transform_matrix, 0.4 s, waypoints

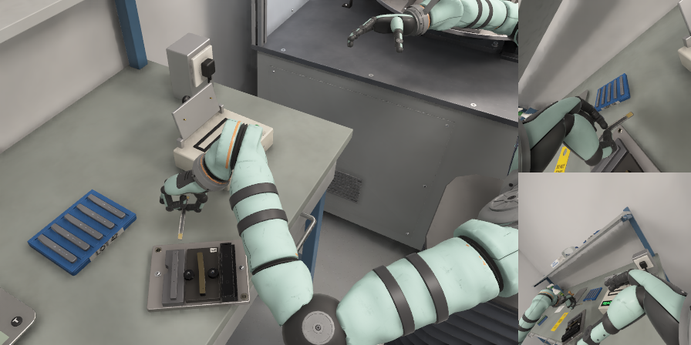R 415 -125 266, -7 98 -17, 100 7 -3, 81, tips 13 -10 103, 18 89 104, 3 90 105. L 582 334 107, 5 3 -100, -88 -47 -6, 0, tips 15 -31 90, 15 -48 91, 5 -38 55. Camera 191 734 743, 36 -61 -70, -87 -50 0
right matrix: 0.022 0.997 -0.075 0.415 0.167 0.070 0.983 -0.125 0.986 -0.034 -0.165 0.266; gripper: 0.081; thumb: 0.013 -0.010 0.103; index: 0.018 0.089 0.104; middle: 0.003 0.090 0.105
left matrix: 0.472 -0.880 0.050 0.582 -0.882 -0.471 0.025 0.334 0.001 -0.056 -0.998 0.107; gripper: 0.000; thumb: 0.015 -0.031 0.090; index: 0.015 -0.048 0.091; middle: 0.005 -0.038 0.055

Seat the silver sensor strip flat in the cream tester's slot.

right matrix: 0.021 0.997 -0.075 0.415 0.167 0.070 0.983 -0.125 0.986 -0.033 -0.165 0.266
left matrix: 0.258 -0.962 0.095 0.611 -0.966 -0.257 0.018 0.238 0.007 -0.096 -0.995 0.120; thumb: 0.015 -0.034 0.089; index: 0.015 -0.045 0.090
